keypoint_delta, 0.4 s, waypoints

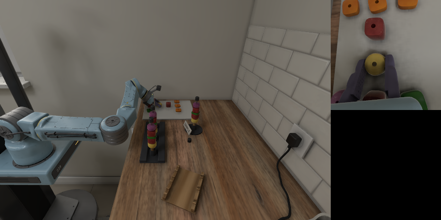R -35 475 877, 73 67 13, 17 0 -99, 31. Camera 503, 0 50 87, 100 -1 0

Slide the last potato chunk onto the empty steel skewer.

R499462496501501495500501504
